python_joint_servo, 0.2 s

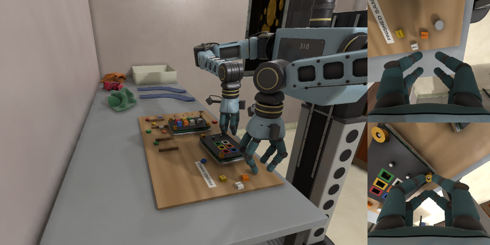R joints 81 29 -94 121 -98 84 43, 328 -32 53, -5 3 -100, -65 -76 1, 8, tips 18 -12 130, 19 12 131, -19 5 130, -19 -5 130. L joints 116 64 -123 127 -87 76 -130, 383 236 92, 0 0 -100, -99 15 0, 23, tips 19 19 131, 19 -20 131, -19 -19 131, -19 19 131. Torso joints 651. Base. Camera 693 629 403, -25 -89 -39, -96 27 0
right.servo_j([1.415, 0.507, -1.646, 2.104, -1.716, 1.475, 0.742])
right.gripper.move(0.008)
right.move_thumb(0.018, -0.012, 0.130)
right.move_index(0.019, 0.012, 0.131)
right.move_middle(-0.019, 0.005, 0.130)
right.move_ring(-0.019, -0.005, 0.130)
left.servo_j([2.028, 1.124, -2.155, 2.215, -1.518, 1.324, -2.263])
left.gripper.move(0.023)
left.move_thumb(0.019, 0.019, 0.131)
left.move_index(0.019, -0.020, 0.131)
left.move_middle(-0.019, -0.019, 0.131)
left.move_ring(-0.019, 0.019, 0.131)
torso.move(0.651)
base.move(0.000, 0.000, 0.000)

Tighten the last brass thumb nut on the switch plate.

right.servo_j([1.417, 0.509, -1.646, 2.109, -1.717, 1.474, 0.759])
right.gripper.move(0.000)
right.move_thumb(0.018, 0.000, 0.125)
right.move_index(0.019, -0.008, 0.120)
right.move_middle(-0.019, -0.012, 0.119)
right.move_ring(-0.019, 0.012, 0.119)
left.servo_j([2.029, 1.125, -2.155, 2.216, -1.518, 1.324, -2.263])
left.move_index(0.019, -0.019, 0.131)
